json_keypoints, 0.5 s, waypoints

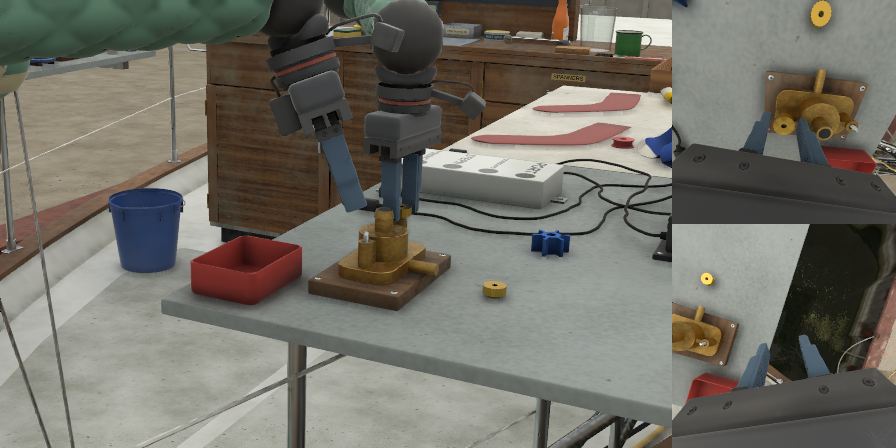R 775 -212 163, 37 0 -93, 38 -91 15, 42. L 758 40 82, 0 0 -100, -25 -97 0, 36. Camera 1071 -1118 424, -31 90 -29, 94 33 2
{"right": {"points": [731.5, -212.5, 274.6, 763.4, -183.7, 158.3, 787.1, -240.5, 167.5]}, "left": {"points": [758.0, 40.7, 202.2, 751.4, 12.9, 82.3, 765.2, 67.5, 82.1]}}

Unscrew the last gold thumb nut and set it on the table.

{"right": {"points": [731.1, -212.7, 274.8, 763.1, -183.9, 158.5, 786.8, -240.7, 167.7]}, "left": {"points": [757.9, 41.2, 202.1, 754.5, 31.0, 82.1, 761.8, 49.9, 82.0]}}
